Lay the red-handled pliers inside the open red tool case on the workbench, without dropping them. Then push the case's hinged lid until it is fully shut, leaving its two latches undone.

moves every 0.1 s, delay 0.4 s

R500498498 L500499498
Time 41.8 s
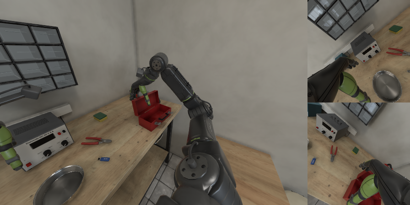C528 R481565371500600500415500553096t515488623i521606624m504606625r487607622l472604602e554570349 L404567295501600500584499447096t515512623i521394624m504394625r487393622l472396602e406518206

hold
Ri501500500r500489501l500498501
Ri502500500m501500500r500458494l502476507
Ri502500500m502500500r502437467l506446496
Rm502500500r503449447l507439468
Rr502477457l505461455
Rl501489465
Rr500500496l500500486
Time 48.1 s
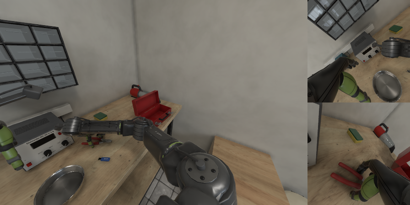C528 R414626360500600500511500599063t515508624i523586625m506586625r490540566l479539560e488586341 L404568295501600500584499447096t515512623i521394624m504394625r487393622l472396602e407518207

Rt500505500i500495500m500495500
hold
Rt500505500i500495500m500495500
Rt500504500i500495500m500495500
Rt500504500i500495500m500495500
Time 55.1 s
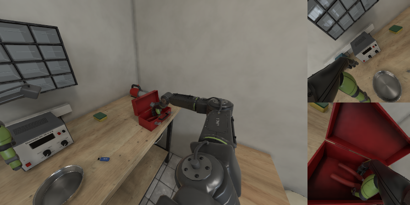C528 R505623415502600497447504585043t515518624i524575625m506575625r490542556l478542551e569562341 L404567295501600500584499447096t515512623i521394624m504394625r487393622l472396602e406518206

R500497499
R500497499
hold
hold
hold
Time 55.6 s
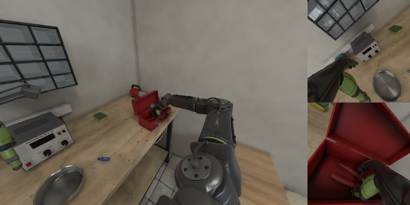C528 R505625415501600497447503585043t516518624i524575625m506575625r490543556l478542551e569562341 L404567295501600500584499447096t515512623i521394624m504394625r487393622l472396602e406518206

hold
R501499498t502520496i499490498m500491498
Rt500502500i500499500m500499500
Rt500498500i500502500m500502500
Rt500497500i500504500m500504500
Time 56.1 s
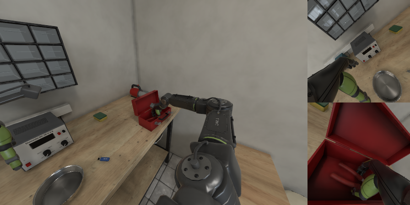C528 R505624415502600497447503585043t516518625i524575625m506575625r490543556l478542551e568562341 L404567295501600500584499447096t515512623i521394624m504394625r487393622l472396602e406518206

Rt500494500i500506500m500506500r500499502l500499501
Rt499496500i500505500m500505500r500498504l501498503
Rt499498500i500503500m500504500r500499503l501498505
Rt499501500i500500499m500503500r500499506
Ri500498500
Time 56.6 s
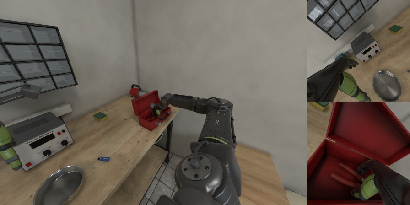C528 R505624415502600497447503585049t516514625i524579625m506578625r490543556l478542551e569562341 L404567295501600500584499447096t515512623i521394624m504394625r487393622l472396602e406518206

Rt500502500r500500504l500500502
Rr500500502
Rr500500502l500500502
hold
R500495499m501500500l500500502
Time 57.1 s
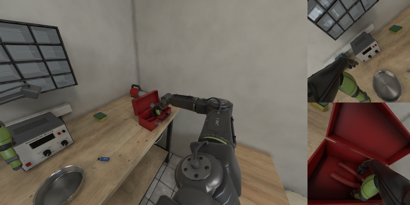C528 R505624415502600497447504585055t515512625i524581625m506583625r490541563l479539556e568562341 L404567295501600500584499447096t515512623i521394624m504394625r487393622l472396602e406518206

R500490499r500499501
R500481498m500497500
R500471498
R500466498
R500469498
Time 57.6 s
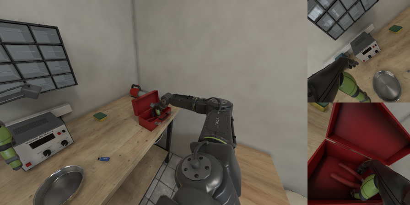C528 R505624415502600497447504585054t515513625i524580625m507584625r490541565l478539559e568562341 L404567295501600500584499446096t515512623i521394624m504394625r487393622l472396602e406518206

R500478499
R500489499
hold
hold
hold
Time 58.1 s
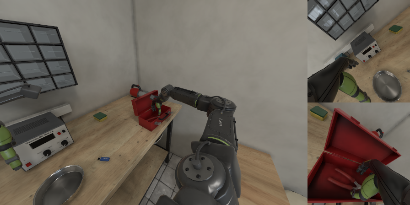C528 R505609415502600497447503585052t515513625i524580625m506581625r490540566l478539559e569561340 L404567295501600500584499447096t515512623i521394624m504394625r487393622l472396602e406518206

R499490497503497499500t500491500i500509500m500509500
R497480496507494498500
R495470496510491498500m500507500
R493464495511489497500
R493462494512488496500
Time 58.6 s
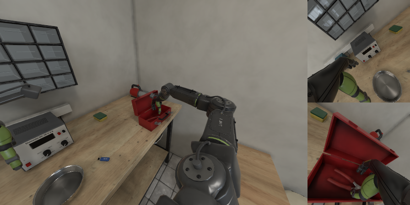C528 R505608415502600497447503585053t515513625i524581625m506581625r490540566l478539559e569561340 L404567295501600500584499446096t515512623i521394624m504394625r487393622l472396602e406518206

R493462494513488497500
R493463495513488497500
R491464497512488497500
R482471506510490499500
R473481516508493501500
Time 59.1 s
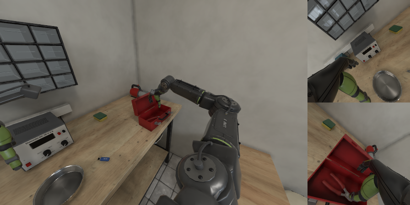C528 R501590414506598519431490572070t515504625i524589625m506589625r490540566l478539559e571559339 L404567295501600500584499447096t515512623i521394624m504394625r487393622l472396602e406518206

R467493524506496502500
R466502525504498502500
R475513518502499502500
R487521510
R497523503501500501500
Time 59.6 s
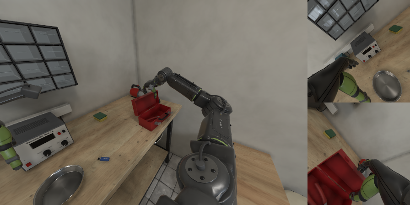C528 R493576418503593537420480556070t515504625i524589625m506589625r490540566l478539559e566561343 L403567295500600500584499447096t515512623i521394624m504394625r487393622l472396602e406518206

R502521498
R508513492
R513504487
R517496485501499501500
R519491484502499502500
